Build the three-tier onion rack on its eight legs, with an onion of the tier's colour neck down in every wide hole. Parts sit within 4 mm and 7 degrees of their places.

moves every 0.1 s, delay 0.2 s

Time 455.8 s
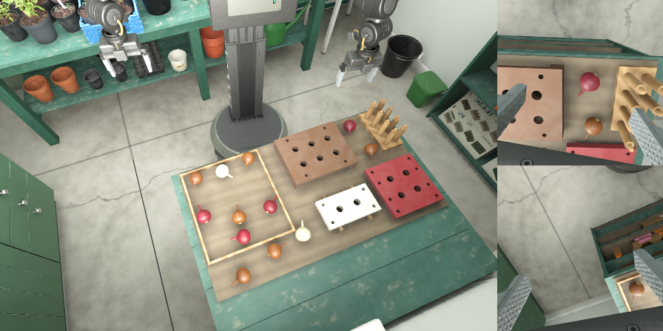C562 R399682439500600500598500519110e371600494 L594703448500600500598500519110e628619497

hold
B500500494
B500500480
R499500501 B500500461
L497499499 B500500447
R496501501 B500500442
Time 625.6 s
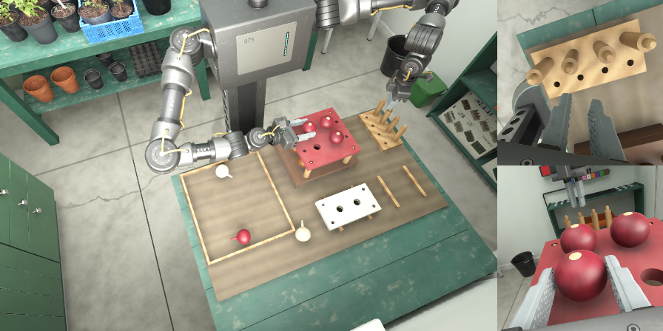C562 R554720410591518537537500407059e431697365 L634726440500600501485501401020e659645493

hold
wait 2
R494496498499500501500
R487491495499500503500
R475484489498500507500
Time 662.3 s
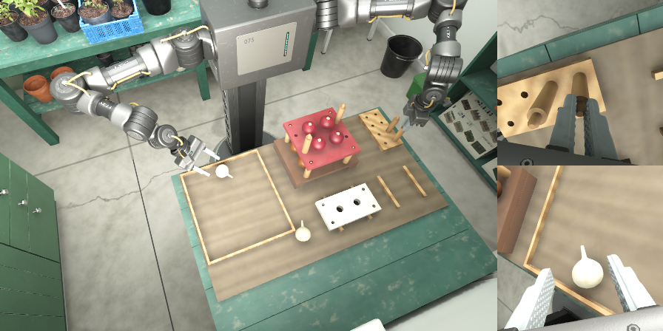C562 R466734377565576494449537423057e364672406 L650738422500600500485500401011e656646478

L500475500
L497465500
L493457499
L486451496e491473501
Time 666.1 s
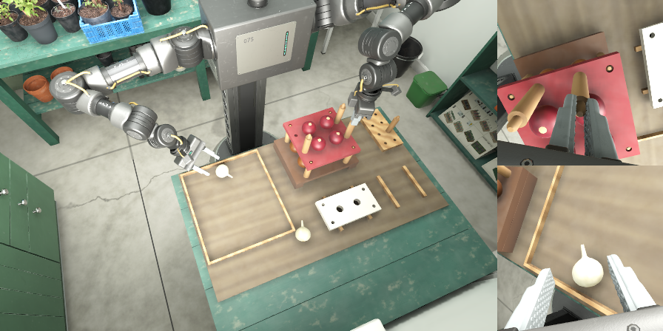C562 R465734377565576494449537423057e364672406 L587704403501600499486499401011e625616449

hold
hold
L501505500
L501501500500500500510
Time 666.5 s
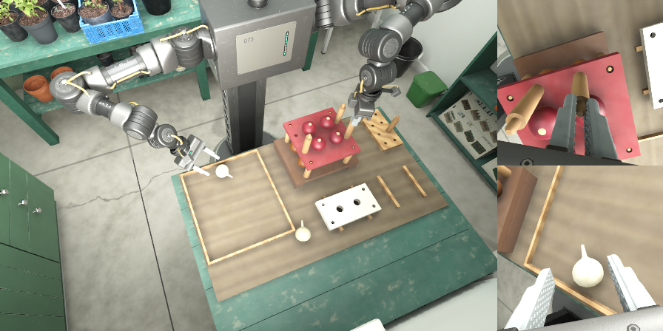C562 R466734377565576494449537423057e364672406 L587704403500600499486499401011e626616449

L501500500500500501509
hold
L500500500500500500500
L500499500
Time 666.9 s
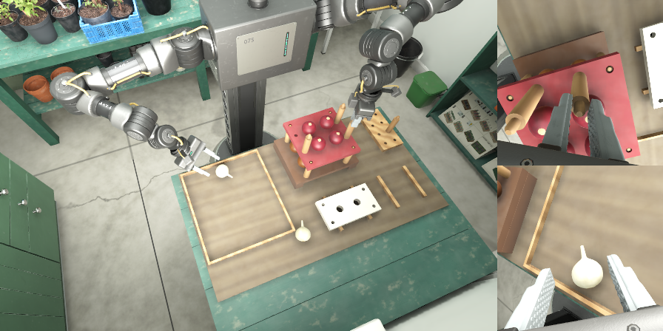C562 R466734377565576494449537423057e364672406 L587704403500600499486499401021e626616449

L500497500
L500493500
L500488500
L501485501
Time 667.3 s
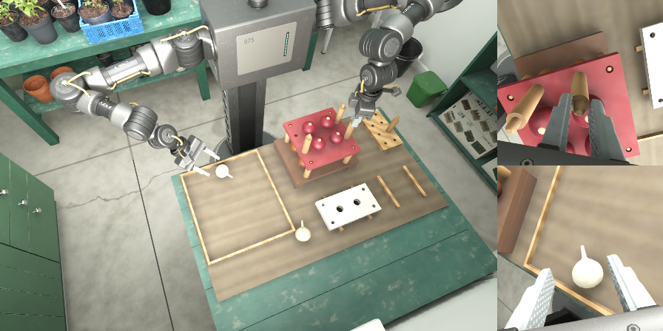C562 R466734377565576494449537423057e364672406 L587704403500600499486500401020e626616449

L504487502e499491508
L508492504e502493510
L516497508
L524499512
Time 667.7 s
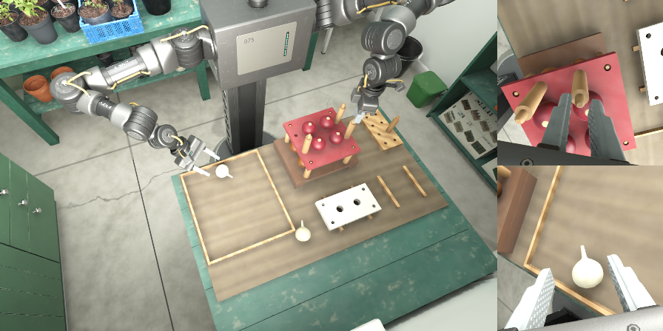C562 R466734377565576494449537423057e364672406 L588699404500600499486499401020e625613451

L531500516
L535500519
L537500520
L537500519
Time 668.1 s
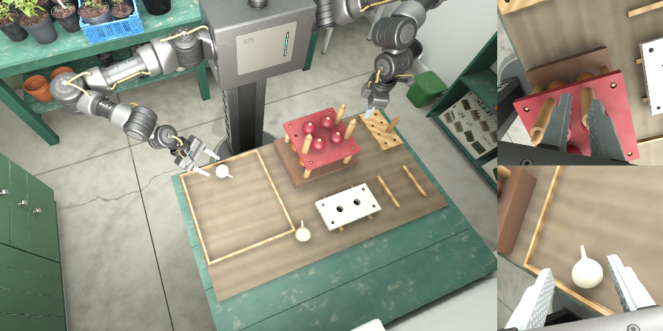C562 R466734377565576494449538423057e364672406 L596698408500600499486499401020e631613458

L538501519e518505529
L538502519
L537508519
L537515519
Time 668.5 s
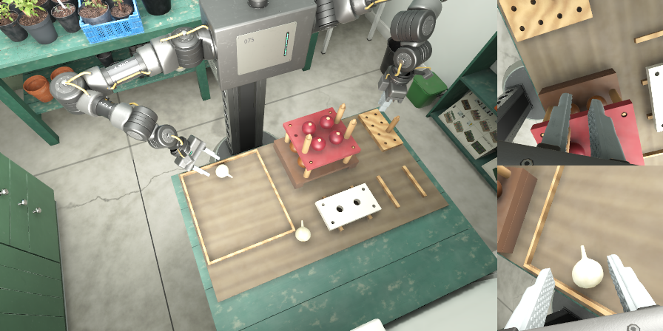C562 R466734377565576494449537423057e364672406 L611698415500600499486499401020e639616470

L538526519
L537534519
L537541519e519528519
L536542519
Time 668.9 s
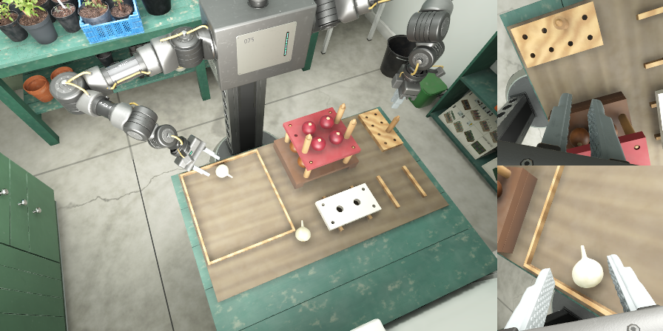C562 R466734377565576494449537423057e364672406 L627706424500600499486499401020e647623480

L532538516
L527532514
L519523510
L512514506
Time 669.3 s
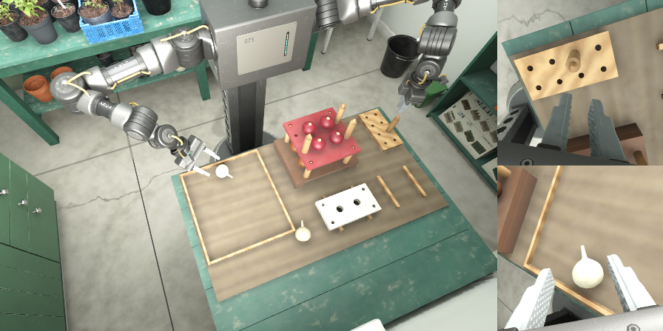C562 R466734377565576494449537423057e364672406 L641721431500600500485499401020e654634487

L505506503
L501502501
hold
hold
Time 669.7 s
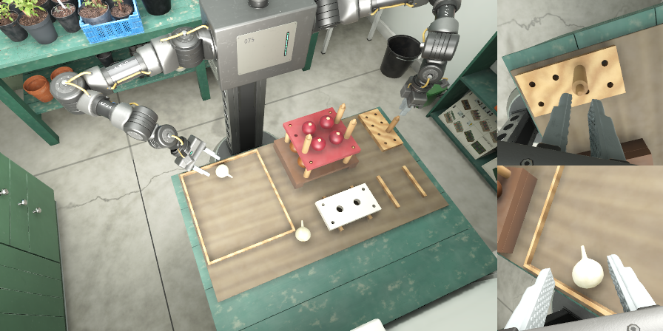C562 R466734377565576494449537423057e364672406 L645727433500600499486499401020e657639491

hold
L500507500501500500500
L500514500
L501519499
L501519499e504515497
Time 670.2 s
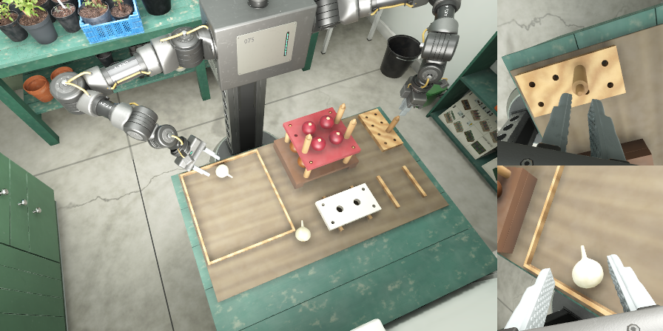C562 R466734377565576494449537423057e364672406 L645727433500600500486500401020e657639490

L501517500
L500514501
L500509501
L499505500
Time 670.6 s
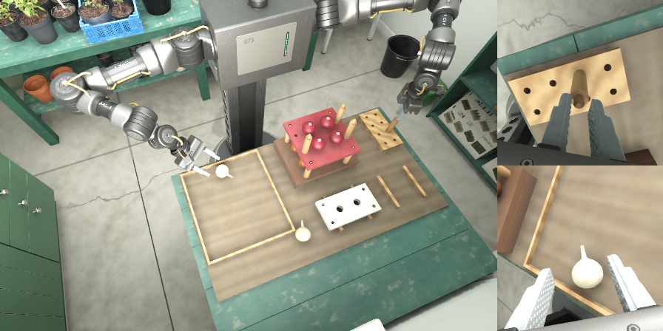C562 R466734377565576494449537423057e364672406 L645735433500600501486501401020e658644488

hold
L500501500
hold
L500500500500500500481
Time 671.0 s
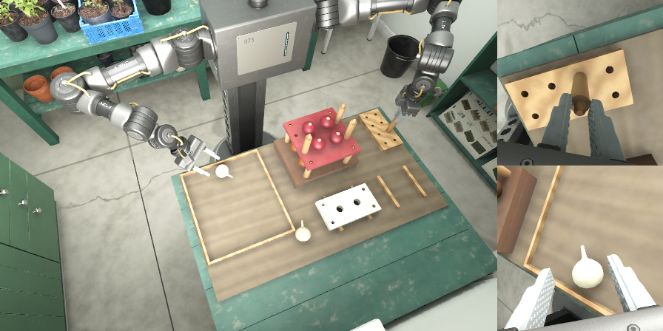C562 R466734377565576494449537423057e364672406 L645737433500600500486500401020e658646488

L500500500
hold
hold
hold
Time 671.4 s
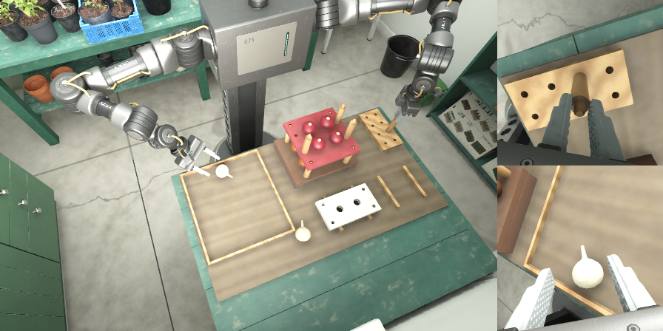C562 R466734377565576494449537423057e364672406 L645738433500600500486500401013e658646488

hold
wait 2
L500496500
L500490500
L499480500
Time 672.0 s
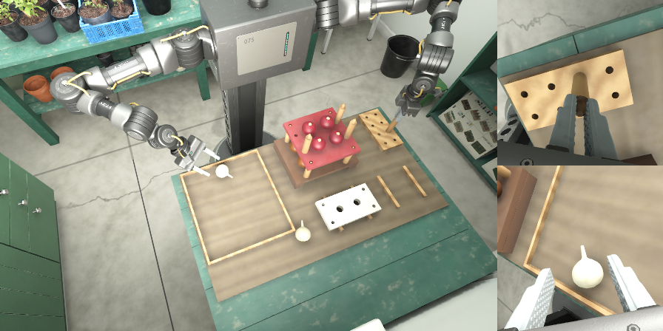C562 R466734377565576494449537423057e364672406 L645738433500600500486500401011e658646488

L499471500
L496460499
L493454499e493477503
L486450496e490471500
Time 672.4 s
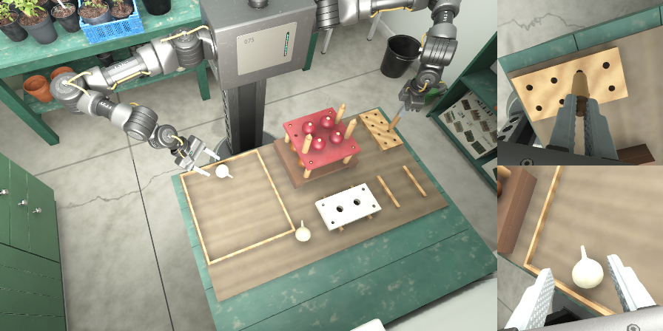C562 R466734377565576494449537423057e364672406 L645729433500600500486500401011e658643489

L480450495e484462497
L473450493e481460494
L468449492e477456493
L466449491e474456493
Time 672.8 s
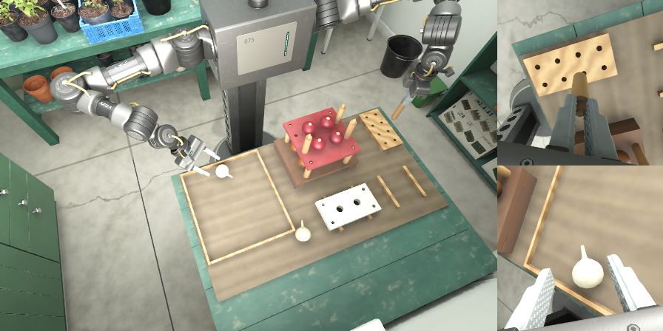C562 R466734377565576494449537423057e364672406 L639709431500600500485500401011e654632490

L466450491e472459493
L466450491500500501500e473465493
L466451491e469464495
L467453491e465462496
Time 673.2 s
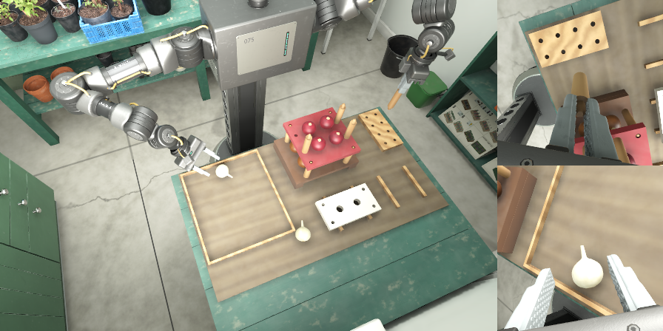C562 R466734377565576494449537423057e364672406 L626689428501600500485500401011e644615487

L467456491e465466495
L466465491
L466475491
L467486490
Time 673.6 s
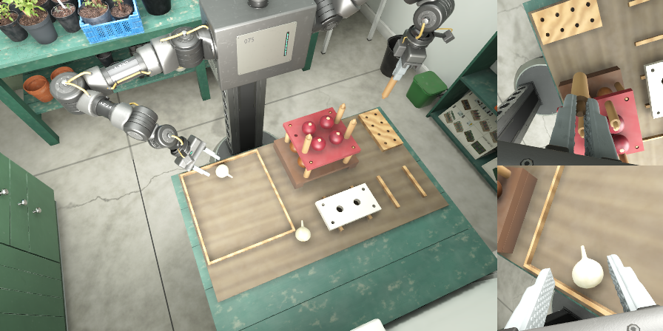C562 R466734377565576494449537423057e364672406 L612671424500600500486500401011e631601485

L468494490
L467499491
L466500491
L466500491e485494485
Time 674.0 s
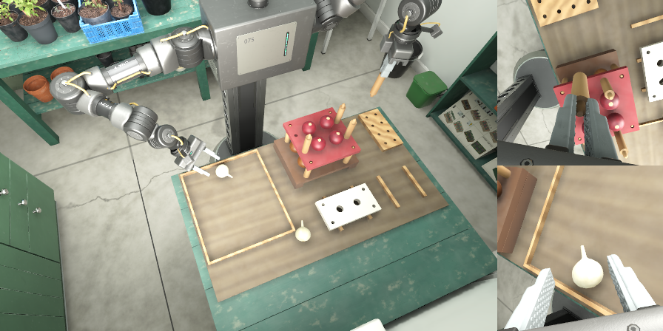C562 R466734377565576494449537423057e364672406 L599666420500600500485500401011e623595481

L466500491e483494485
L466500491
L467500491
L467500491
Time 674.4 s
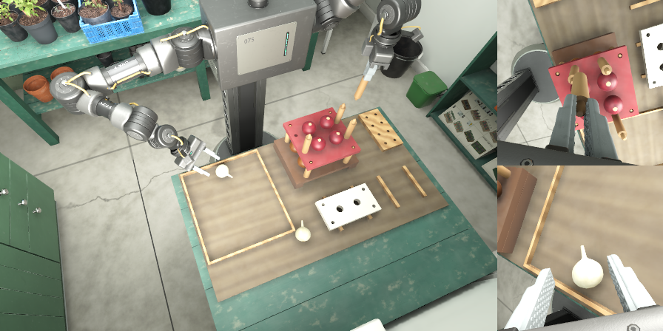C562 R466734377565576494449537423057e364672406 L585666417500600500486500401011e617593474

L466500491
L466500491
L466500491
L466503491e479497483
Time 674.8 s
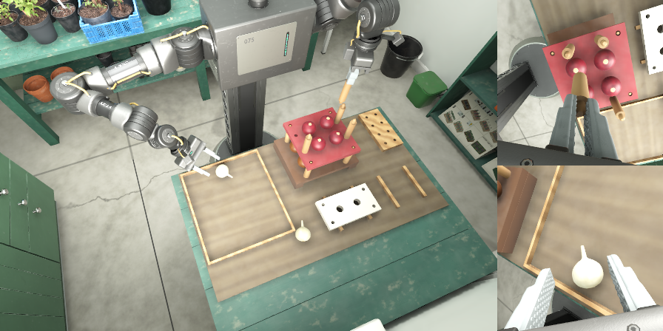C562 R466734377565576494449537423057e364672406 L572666413500600500486500401011e611592467

L467506491e480500481
L467514491e484507475
L467523491
L467534491
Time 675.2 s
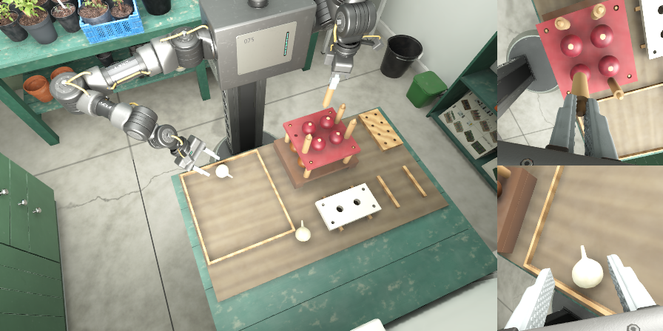C562 R466734377565576494449537423057e364672406 L559667409500600500486500401011e602591460

L469540491
L473544493
L479543495
L487538497
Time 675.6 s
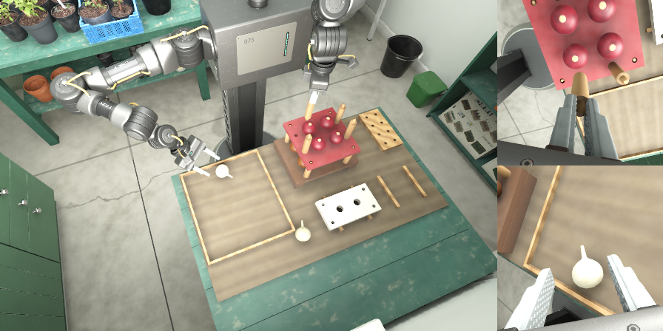C562 R466734377565576494449537423057e364672406 L546681406500600501486501401011e596597447

L493532499e496515482
L498522500
L500514501
L500506500
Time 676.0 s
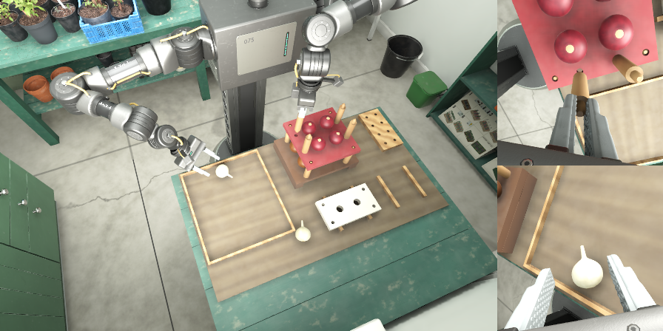C562 R466734377565576494449537423057e364672406 L541695404500600500485500401011e593605436

L500502500
hold
hold
L501503501
L502506501
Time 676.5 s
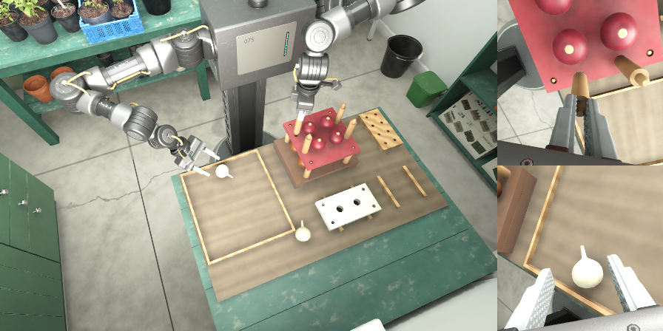C562 R466734377565576494449537423057e364672406 L541698404500600500486500401011e593607434

L502508501
L501509500
L500511500
L500512500
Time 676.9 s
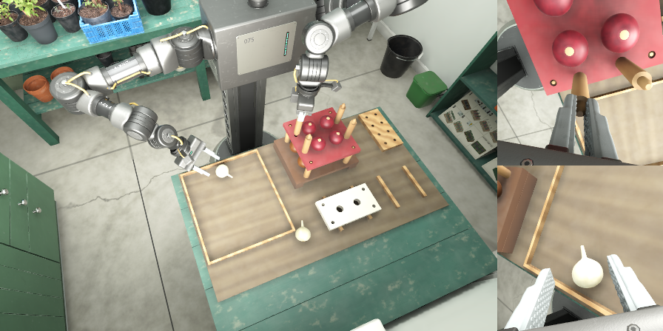C562 R466734377565576494449537423057e364672406 L541700405500600500485500401011e594608433

L500514501
L500515500
L501513500
L501510500
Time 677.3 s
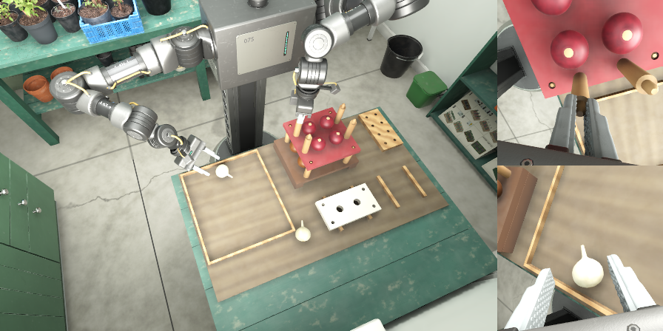C562 R466734377565576494449537423057e364672406 L541703405500600500486500401011e594610432

L501510500
hold
hold
L501505500
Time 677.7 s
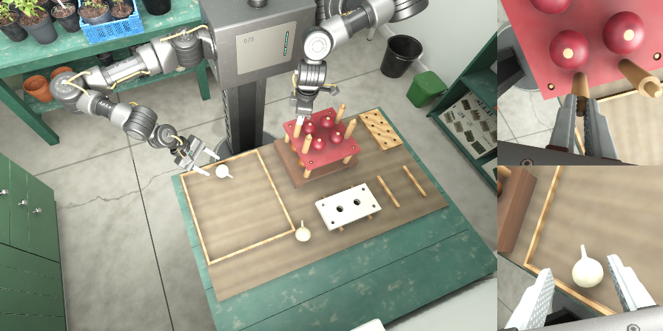C562 R466734377565576494449537423057e364672406 L541704405500600500486500401011e594611431

L502501500500500500510
L502500500500500500509
hold
hold
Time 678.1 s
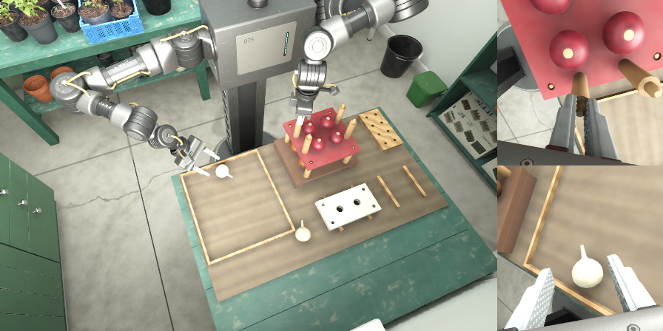C562 R466734377565576494449537423057e364672406 L541704404500600500486500401016e594611431

L500499501
L500495500
L500490500
L501483499e498488510
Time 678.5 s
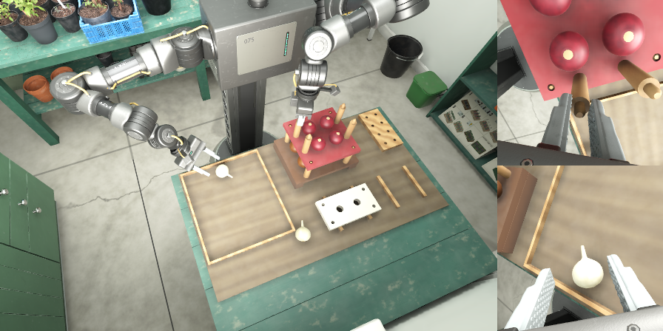C562 R466734377565576494449537423057e364672406 L541704405500600500486500401020e594611431

L502477499500501500500
L505479495500503500500
L509485490500506500500
L516493482500510500500
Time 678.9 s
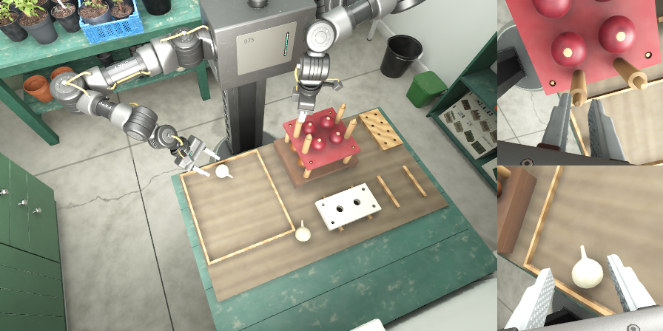C562 R466734377565576494449537423057e364672406 L542697404500600500485500401020e594607435

L520498475500513500500
L524501471500515500500
L526503470500516500540
L526510470500516499540e500506494
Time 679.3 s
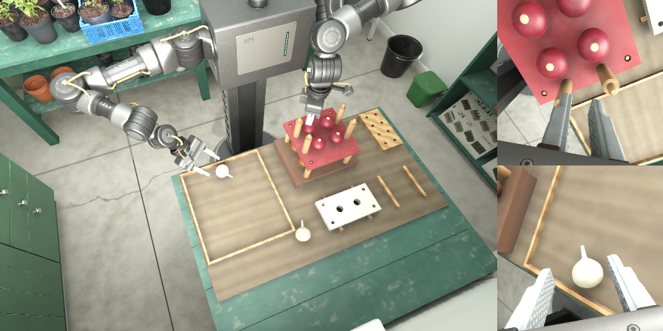C562 R466734377565576494449537423057e364672406 L548694396500600500471500404020e595606436

L526518469500516499540e498510490
L526528469500517500540e500517486
L526536469500517500527
L527542468499517500500
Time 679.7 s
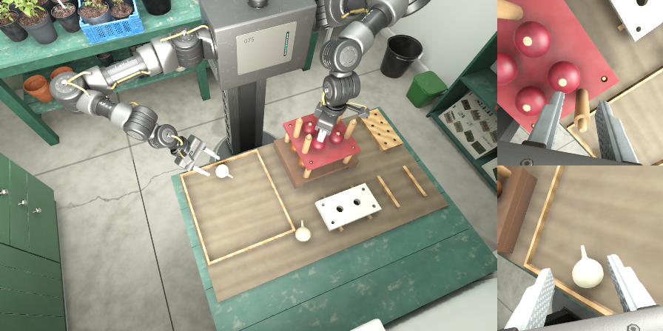C562 R466734377565576494449537423057e364672406 L558699384500600501451501413042e595609434

L527544468499516500500
L526545470499516500500e504537477
L525546469499517500500e505543477
L526546469499517500500e506549477
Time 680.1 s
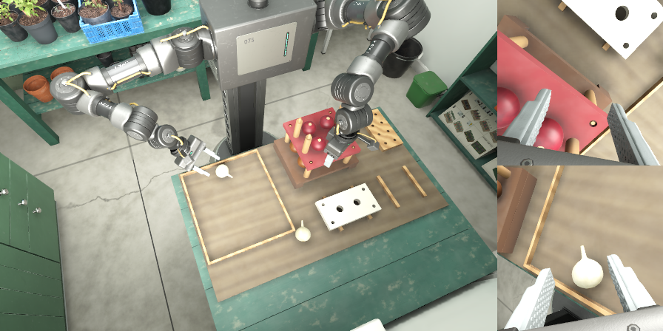C562 R466734377565576494449537423057e364672406 L569715372500600501432500427062e596619426

L526546468499516500500e504554478
L526545469499516499500e499554480
L525545471499516499500e491553481
L522540474500514499500e486547485
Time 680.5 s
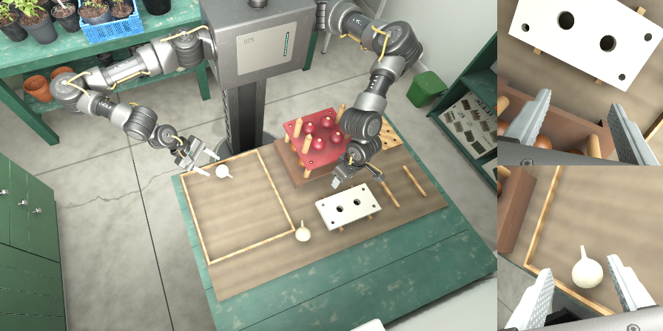C562 R466734377565576494449537423057e364672406 L578731361499600500419500442062e598638417

L518533478500512500500e485540488
L512523484499509500500e486530492
L508514490499505500500
L504507495
